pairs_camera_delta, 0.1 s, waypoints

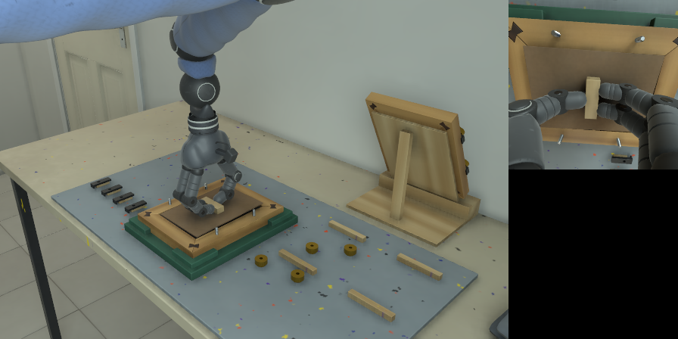R -91 80 1095, 5 90 44, -73 33 -60, 13, tips 0 -20 158, 15 16 160, -15 15 160. Base. Camera 614, -1 -90 -44

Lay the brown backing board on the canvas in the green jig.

position x=-4 y=+4 z=+1 rotation rx=+0.2 ry=-0.7 rz=+1.3 grip=-13 thumb thumb_x=+0 thumb_y=+5 thumb_z=-3 index index_x=+0 index_y=-5 index_z=-2 middle middle_x=+0 middle_y=-6 middle_z=-2 | base forward=+0 left=+0 turn_left=+0.0
